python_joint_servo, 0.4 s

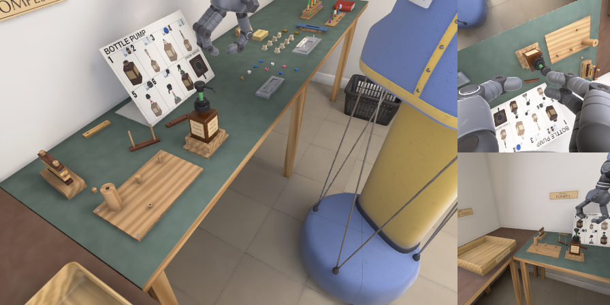R joints 129 52 -117 141 -74 1 164, 577 -259 307, 29 0 -96, 94 20 28, 40, tips 0 -32 158, 15 31 160, -15 30 160. Torso joints 717. Base. Camera 829 449 651, -25 -68 -69, -93 38 -3
arm.servo_j([2.260, 0.905, -2.049, 2.465, -1.292, 0.024, 2.869])
arm.gripper.move(0.040)
arm.move_thumb(0.000, -0.032, 0.158)
arm.move_index(0.015, 0.031, 0.160)
arm.move_middle(-0.015, 0.030, 0.160)
torso.move(0.717)
base.move(0.000, 0.000, 0.000)

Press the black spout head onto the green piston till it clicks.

arm.servo_j([2.289, 0.900, -2.077, 2.481, -1.272, 0.022, 2.883])
arm.gripper.move(0.041)
arm.move_thumb(0.000, -0.033, 0.158)
